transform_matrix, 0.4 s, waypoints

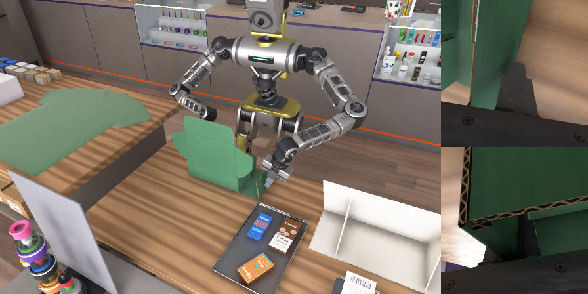R 455 -142 35, 53 -2 -85, 3 100 0, 9. L 466 196 36, -1 -31 -95, 3 95 -31, 0. Base. Camera 1355 516 892, -70 -42 -58, -48 87 -4
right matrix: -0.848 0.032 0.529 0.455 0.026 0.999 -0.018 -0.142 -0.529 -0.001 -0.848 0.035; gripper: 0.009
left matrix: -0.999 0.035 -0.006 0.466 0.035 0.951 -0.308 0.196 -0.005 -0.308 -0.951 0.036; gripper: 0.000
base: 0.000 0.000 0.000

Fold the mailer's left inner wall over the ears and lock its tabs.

right matrix: -0.850 0.026 0.526 0.455 0.016 1.000 -0.025 -0.141 -0.526 -0.013 -0.850 0.030; gripper: 0.007
left matrix: -0.999 0.036 -0.007 0.466 0.036 0.951 -0.307 0.193 -0.005 -0.307 -0.952 0.047
